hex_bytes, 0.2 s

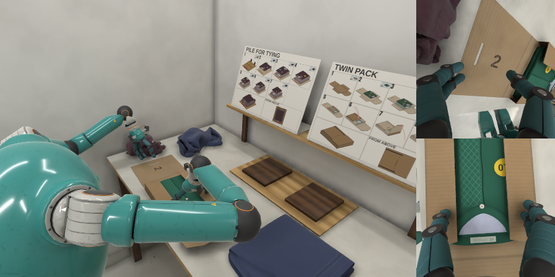R -80 704 848, -21 88 42, 86 -4 52, 126, tips 0 -73 146, 12 73 146, -12 73 147. L -306 698 1151, 39 91 -16, 72 -41 -56, 75, tips 0 46 145, 12 -46 147, -12 -46 147. Base. Camera 757, 0 47 89, 100 1 0

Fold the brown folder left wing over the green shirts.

8008008008008008000078008008008008008008008008007507467636CD8D9797662800800800800800800800800800800800800
